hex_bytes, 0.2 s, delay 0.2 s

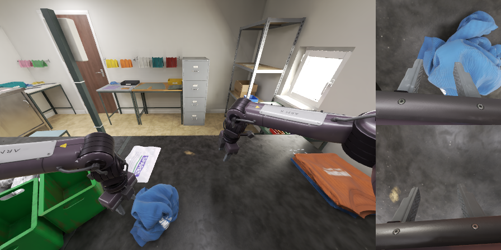R 182 465 461, -4 98 20, 16 20 -97, 55. L -228 503 240, 0 100 0, 34 0 94, 46. Base. Head 0 32. Camera 675, 0 53 85, 100 0 0

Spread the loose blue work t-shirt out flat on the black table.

8008008008008008007EE7F37AE8AC8017FE6629CA800800800800800
